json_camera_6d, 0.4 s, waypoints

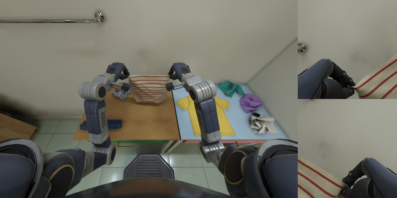R 122 -133 549, -19 3 98, -9 -100 1, 0, tips 15 38 125, 24 48 125, 7 50 126, -10 43 56, -22 42 51. L -125 -132 548, 20 3 98, -11 99 -1, 0, tips 17 -41 125, 24 -50 126, 6 -44 124, -10 -43 56, -22 -42 51. Base. Head 0 54. Camera 1448, 0 -58 -82
{"right": {"position": [0.122, -0.133, 0.549], "rotation": [-0.979, 0.083, -0.187, -0.086, -0.996, 0.013], "gripper": 0.000, "thumb": [0.015, 0.038, 0.125], "index": [0.024, 0.048, 0.125], "middle": [0.007, 0.050, 0.126], "ring": [-0.010, 0.043, 0.056], "little": [-0.022, 0.042, 0.051]}, "left": {"position": [-0.125, -0.132, 0.548], "rotation": [0.973, 0.107, -0.206, -0.111, 0.994, -0.010], "gripper": 0.000, "thumb": [0.017, -0.041, 0.125], "index": [0.024, -0.050, 0.126], "middle": [0.006, -0.044, 0.124], "ring": [-0.010, -0.043, 0.056], "little": [-0.022, -0.042, 0.051]}, "base": [0.000, 0.000, 0.000], "head": [0.002, 0.951]}

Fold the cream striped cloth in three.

{"right": {"position": [0.122, -0.135, 0.551], "rotation": [-0.983, 0.073, -0.171, -0.077, -0.997, 0.015], "gripper": 0.000, "thumb": [0.016, 0.052, 0.121], "index": [0.022, 0.044, 0.123], "middle": [0.006, 0.043, 0.123], "ring": [-0.011, 0.043, 0.055], "little": [-0.021, 0.041, 0.052]}, "left": {"position": [-0.124, -0.134, 0.550], "rotation": [0.973, 0.107, -0.206, -0.111, 0.994, -0.010], "gripper": 0.000, "thumb": [0.016, -0.053, 0.120], "index": [0.022, -0.043, 0.124], "middle": [0.006, -0.042, 0.123], "ring": [-0.011, -0.043, 0.056], "little": [-0.021, -0.041, 0.051]}, "base": [0.000, 0.000, 0.000], "head": [-0.001, 0.951]}
